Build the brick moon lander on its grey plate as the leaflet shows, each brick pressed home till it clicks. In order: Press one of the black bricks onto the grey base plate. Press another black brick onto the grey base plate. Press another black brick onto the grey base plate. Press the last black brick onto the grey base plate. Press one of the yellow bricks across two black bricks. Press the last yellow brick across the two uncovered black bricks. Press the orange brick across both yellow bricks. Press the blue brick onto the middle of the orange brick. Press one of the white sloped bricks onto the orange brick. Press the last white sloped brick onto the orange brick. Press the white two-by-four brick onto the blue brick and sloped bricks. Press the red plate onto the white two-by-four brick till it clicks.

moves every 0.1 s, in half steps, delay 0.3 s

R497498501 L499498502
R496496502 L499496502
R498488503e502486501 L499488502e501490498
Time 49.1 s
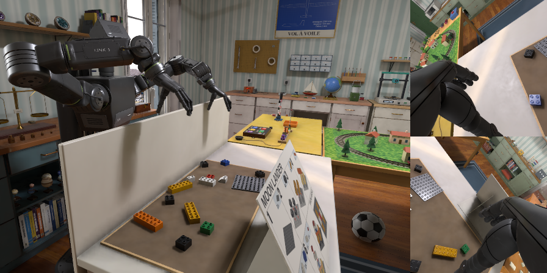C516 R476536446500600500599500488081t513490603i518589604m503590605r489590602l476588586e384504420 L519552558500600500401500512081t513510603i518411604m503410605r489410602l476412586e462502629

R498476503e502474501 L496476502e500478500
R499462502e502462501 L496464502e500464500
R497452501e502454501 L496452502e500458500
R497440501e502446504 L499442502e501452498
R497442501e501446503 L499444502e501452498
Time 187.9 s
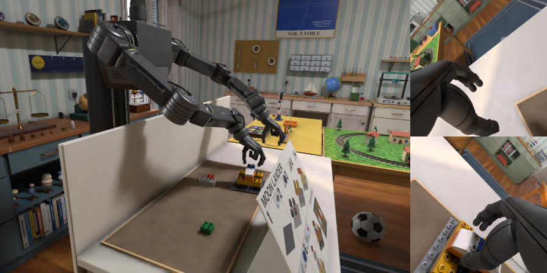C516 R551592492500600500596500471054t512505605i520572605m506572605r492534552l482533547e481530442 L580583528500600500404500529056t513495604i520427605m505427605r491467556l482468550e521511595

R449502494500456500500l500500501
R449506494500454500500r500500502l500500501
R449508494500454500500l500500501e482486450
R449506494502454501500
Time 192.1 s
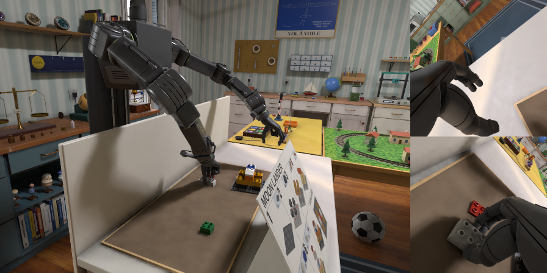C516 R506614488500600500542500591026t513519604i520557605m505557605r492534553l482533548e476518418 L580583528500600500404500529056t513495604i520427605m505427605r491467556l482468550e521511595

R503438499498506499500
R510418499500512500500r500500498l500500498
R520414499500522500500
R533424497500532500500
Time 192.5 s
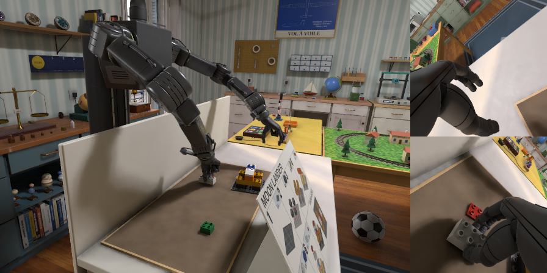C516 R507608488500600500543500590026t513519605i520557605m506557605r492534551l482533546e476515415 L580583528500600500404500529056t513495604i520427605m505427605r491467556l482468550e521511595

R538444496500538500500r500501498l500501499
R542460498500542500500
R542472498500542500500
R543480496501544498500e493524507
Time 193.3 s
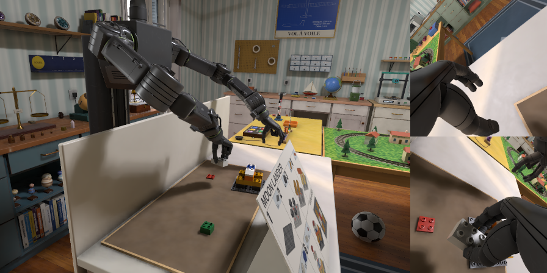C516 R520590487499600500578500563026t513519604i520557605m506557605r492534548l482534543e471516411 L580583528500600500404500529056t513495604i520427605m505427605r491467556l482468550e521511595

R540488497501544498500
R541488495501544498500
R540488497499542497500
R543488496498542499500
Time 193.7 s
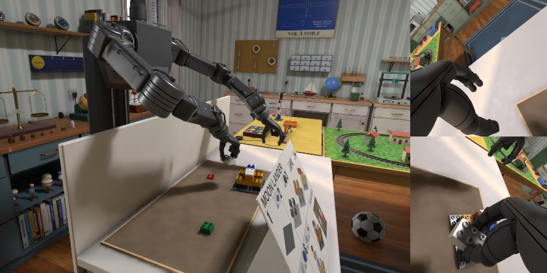C516 R528588487499600500592500540026t513519604i520557605m506557605r491535547l482535543e471521415 L580583528500600500404500529056t513495604i520427605m505427605r491467556l482468550e521511595

R542488498498542499500e522508536
R542486498500542500500
R542486498500542500500
R542490498500544500500
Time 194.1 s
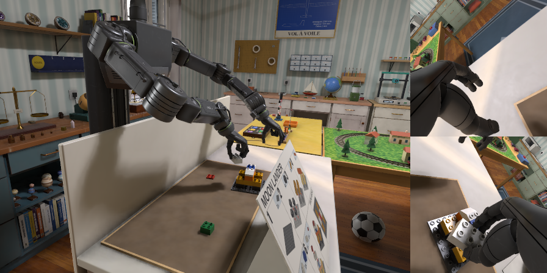C516 R537586486500600500599500511026t513519604i520557605m506557605r491535547l482535543e474524420 L580583528500600500404500529056t513495604i520427605m505427605r491467556l482468550e521511595

R540498497498544499500
R540508497499540497500
R533520497499534497500
R523528498501524498500
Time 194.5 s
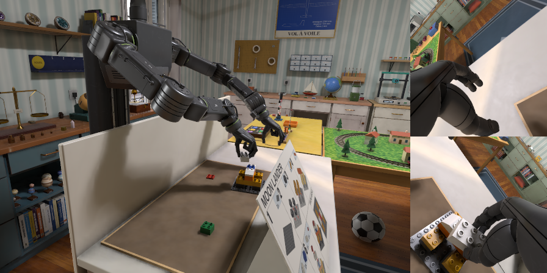C516 R544585486499600500599501486026t513519604i520557605m506557605r491535547l482535543e478525428 L580583528500600500404500529056t513495604i520427605m505427605r491467556l482468550e521511595

R511522498500514500500
hold
hold
hold
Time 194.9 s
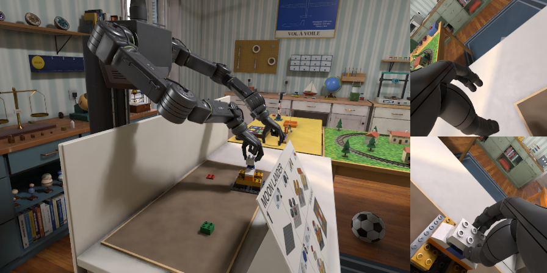C516 R550589486500600500595501469026t513519604i520557605m506557605r491535547l482535543e479528435 L580583528500600500404500529056t513495604i520427605m505427605r491467556l482468550e521511595

R498504499
R498508499
R498512499
R498510499
R497506501
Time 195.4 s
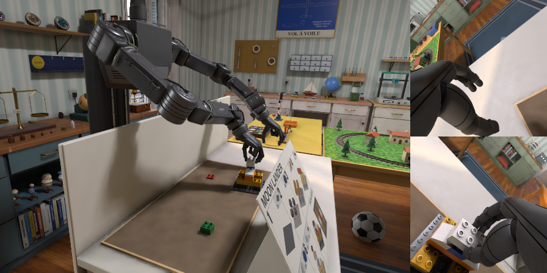C516 R550590486500600500595500469026t513519604i520557605m506557605r491535547l482535543e479529435 L580583528500600500404500529056t513495604i520427605m505427605r491467556l482468550e521511595

hold
R498500499
R499500497
R498500496
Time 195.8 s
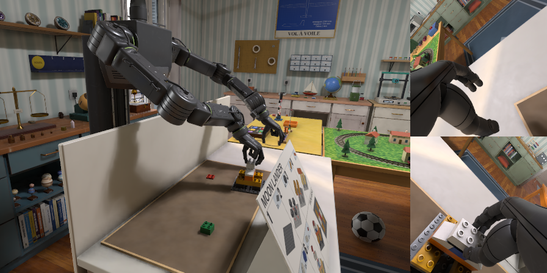C516 R550592486500600500595500469026t513519604i520557605m506557605r491535547l482535543e479529436 L580583528500600500404500529056t513495604i520427605m505427605r491467556l482468550e521511595

R495500497
R494500498e503496499
R493500500e504496500
R496502500
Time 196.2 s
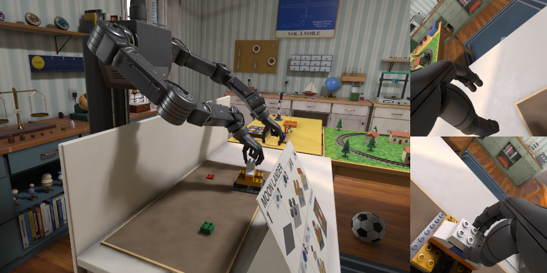C516 R550592485500600500595500469026t513519605i520557605m506557605r491535547l482535543e479529436 L580583528500600500404500529056t513495604i520427605m505427605r491467556l482468550e521511595

R498502499500502500500
hold
hold
hold
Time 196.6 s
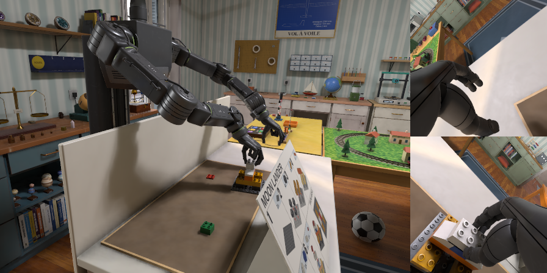C516 R549592486500600500595500469026t513519604i520557605m506557605r491535547l482535543e479529436 L580583528500600500404500529056t513495604i520427605m505427605r491467556l482468550e521511595

R498504499t504533487i498482494m498484493r500501500
Rt504534486m498483493
R498508499t504535486
R498510499i498481493m500484493
R498514499
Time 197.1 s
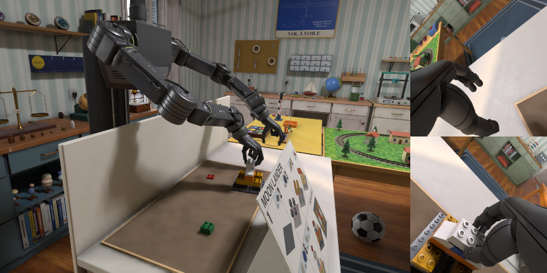C516 R549592486500600500595500468026t512519604i520557605m504557605r491536547l482535543e479529436 L580583528500600500404500529056t513495604i520427605m505427605r491467556l482468550e521511595

R498518499
R499522497
R498522499
R498520499500500500500
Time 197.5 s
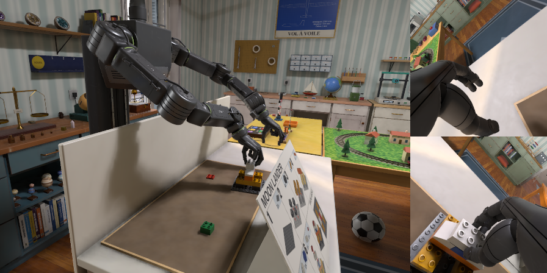C516 R550593486500600500595500468026t512518605i520556605m505557604r491536547l482535543e479529437 L579583528500600500404500529056t513495604i520427605m505427605r491467556l482468550e521511595

hold
hold
R497512498t502519495i499491498m500492498
R497504498t500501500i500500501m500500501
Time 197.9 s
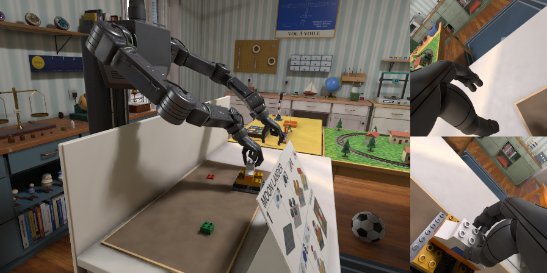C516 R550593486500600501595500468026t512518604i520556605m505556604r491536547l482535543e479530437 L579583528500600500404500529056t513495604i520427605m505427605r491467556l482468550e521511595

R497502498t500499500i500501500m500501500
R497498498t500499500i500501500m500501500
R496494500t500499500i500502500m500502500
R496488500t500499500i500503500m500503500
R497476501t501493499i500508499m500509500r500499503l500499503
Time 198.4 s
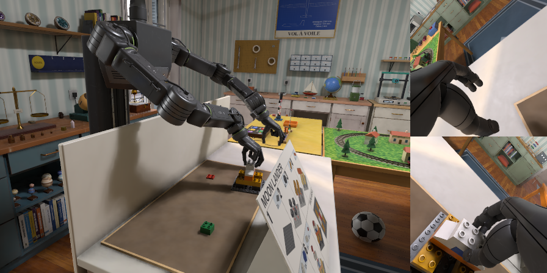C516 R550594486500600500595500469030t512515605i520558605m505558604r491536547l482535543e479530436 L580583528500600500404500528056t513495604i520427605m505427605r491467556l482468550e521511595

R497462501500498500500t501490500i500513500m500514501
R493438500500492500500t501491500i500512500r500499506l501498505e510472478
R486422503500486500500t500495500i500508500r500499504l500500503e510464466
R474426507500474500500r500500503l500500502e504464460
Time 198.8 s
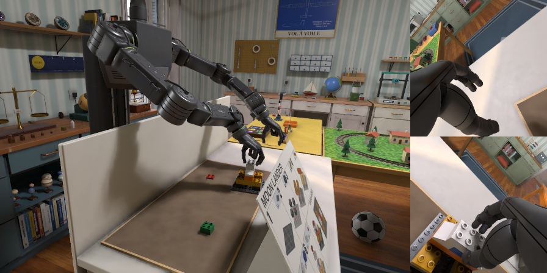C516 R549590486500600500595500469045t512509604i520566605m505567605r491535549l481534545e479529435 L580583528500600500404500528056t513495604i520427605m505427605r491467556l482468550e521511595

R465444513500464500500r500500502l500500501
R461462516500458500500l500500501
R459478516500456500500
R460488515500456500500r500500501l500500501
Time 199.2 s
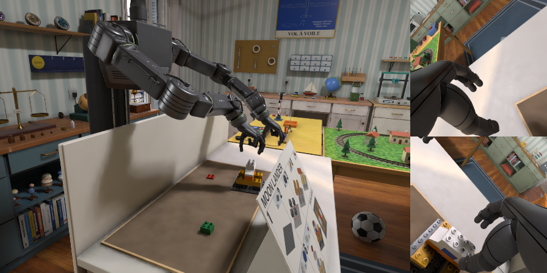C516 R545577488500600500599500486056t512505604i520573605m505573606r491534554l482534548e480523428 L580583528500600500404500529056t513495604i520427605m505427605r491467556l482468550e521511595

R460494515500456500500
R461496516500456500500r500499501
R460498515502456501500e493482474
R460500515502456501500
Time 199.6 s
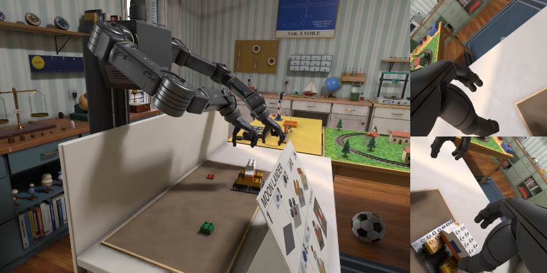C516 R539575490501600500599499510057t512504604i520573605m505573606r491534555l481534549e478521422 L580583528500600500404500529056t513495604i520427605m505427605r491467556l482468550e521511595

R461500516502456501500l501499501
R460500517500456500500
R461500516500456500500
R460504515500458500500
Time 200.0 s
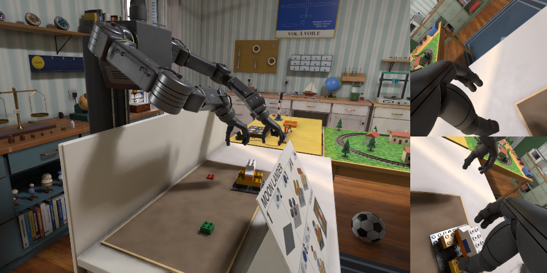C516 R532575493500600500593500537057t512504604i520573605m505573606r492533556l482533550e476518418 L580583528500600500404500529056t513495604i520427605m505427605r491467556l482468550e521511595

R460506515500458500500
R460510515500456500500
R461514516502456501500e509476496
R461520516501456503500
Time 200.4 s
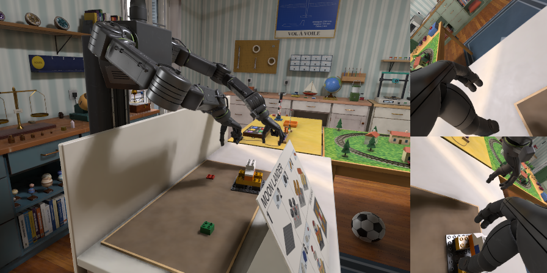C516 R525575497501600500577500564057t512504604i520573605m505573606r492533556l482533550e475515415 L580583528500600500404500529056t513495604i520427605m505427605r491467556l482468550e521511595

R460524517499456502500
R460534517500456500500
R460544517500458500500
R463564514500460500500
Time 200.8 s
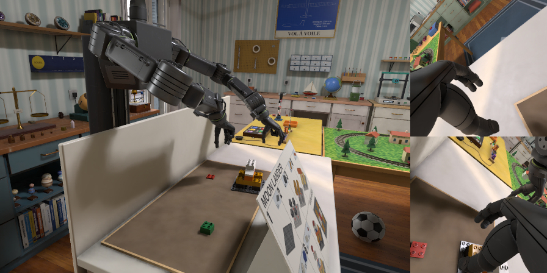C516 R519579499500600500559500581057t512504604i520574605m505573606r492533556l482533550e477511415 L580583528500600500404500529056t513495604i520427605m505427605r491467556l482468550e521511595

R465584513500462500500
R473600509500470500500
R481602507500482500500
R488584504500490500500e510528540
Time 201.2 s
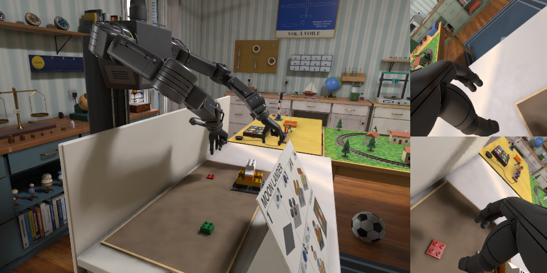C516 R512592503500600500534500594057t512504604i520574605m505573606r492533556l482533550e480512419 L580583528500600500404500529056t513495604i520427605m505427605r491467556l482468550e521511595

R492560502
R496532500
hold
hold
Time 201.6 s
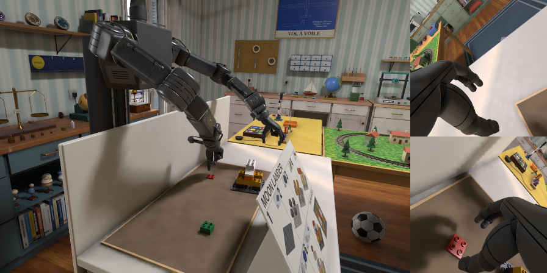C516 R510606503500600500527500596057t512504604i520574605m505573606r492533556l482533550e482518426 L580583528500600500404500529056t513495604i520427605m505427605r491467556l482468550e521511595

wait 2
Rt500499500i499502500m500496499
Rt500494501i497508501m499484491
Rt500489500i495512500m499468475
Rt500487499i494512498m500470463
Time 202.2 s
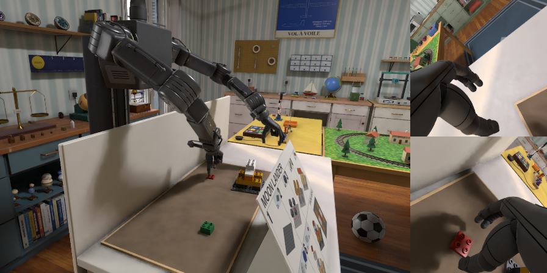C516 R510608503500600500527500596056t512504604i520574605m505572605r492533556l482533550e482519427 L580583528500600500404500529056t513495604i520427605m505427605r491467556l482468550e521511595

Rm500483469
Ri498503499m500495484
Ri499502499m501499494
Rm501499497
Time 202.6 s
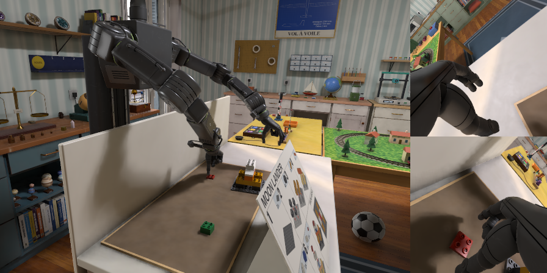C516 R510608503500600500527500596059t512491604i514587605m504538569r492533556l482533550e482519427 L580583528500600500404500529056t513495604i520427605m505427605r491467556l482468550e521511595

hold
Rt500502501i499498501m500500499
R496502500t501509500i500490498
R496506500t501513496i500484491
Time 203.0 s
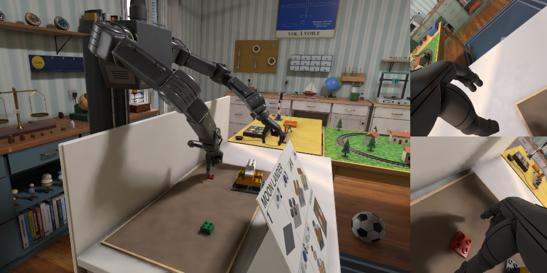C516 R510608503500600500527500596061t512490603i513589604m505537563r492533556l482533550e482519427 L580583528500600500404500529056t513495604i520427605m505427605r491467556l482468550e521511595

R497510501t500511493i500485487
R498510499t500507494i500490489
R498510499i500497495
R497510498i500497499
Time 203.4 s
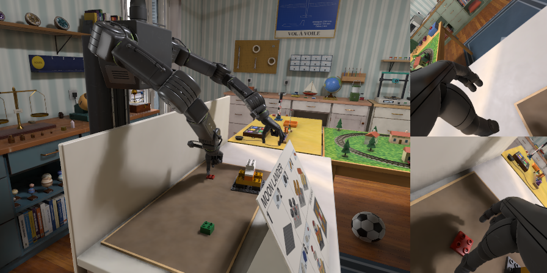C516 R510609503500600500527500596043t512500603i513574599m505537562r492533556l482533550e482519427 L580583528500600500404500529056t513495604i520427605m505427605r491467556l482468550e521511595

R496510500t498495489
R496512500t499500488e498510506
R497512501e495514504
R497510501t500504495e493516503
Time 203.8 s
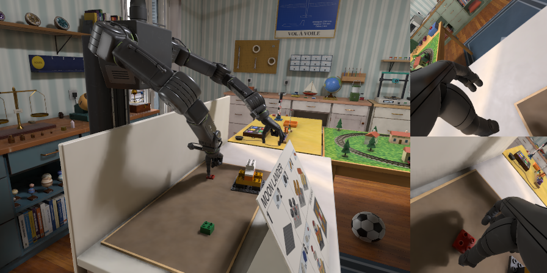C516 R510611503500600500527500596033t513507601i513567591m505537562r492533556l482533550e482520428 L580583528500600500404500529056t513495604i520427605m505427605r491467556l482468550e521511595

R498514499t500505498e491518504
R497522498t500502500i500498499e490520508
R496524500t500504500i501494498m500500498r500500498l500500498e489522510
R498522499t500501499i500499500m501500500r500501500l501500500e489522510
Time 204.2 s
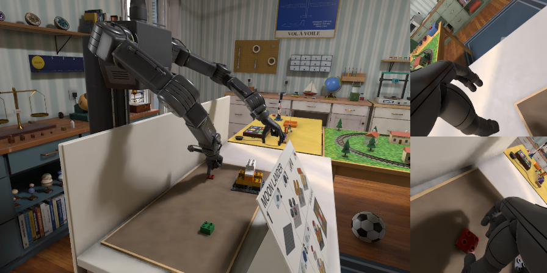C516 R510613503500600500527500596029t513510591i513566592m505537562r492533556l482533550e480523429 L580583528500600500404500529056t513495604i520427605m505427605r491467556l482468550e521511595

R497520501i500503501m500500501l500500501e490520508
R497516501m500500501r500500501l500500501e490518505
R496512500e492514505
Re494508501
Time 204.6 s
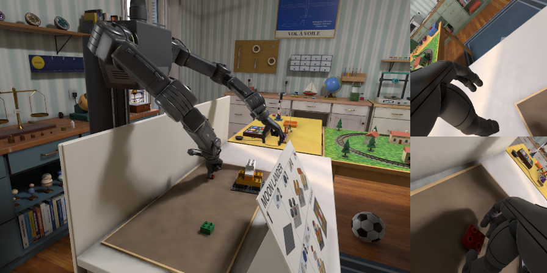C516 R510618503500600500527500596026t513512591i513564591m506537562r492534555l482533550e478527430 L580583528500600500404500529056t513495604i520427605m505427605r491467556l482468550e521511595

Rt501500500
Ri499500501
hold
hold
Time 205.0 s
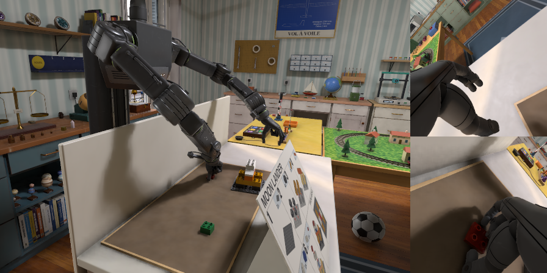C516 R510619503500600500527500596027t513512590i514566591m505537562r492534556l482533550e477529430 L580583528500600500404500529056t513495604i520427605m505427605r491467556l482468550e521511595

Rt501504501i500495501
Rt501504500
hold
Rt501503500i501495500
Rt500502500
Ri501495500
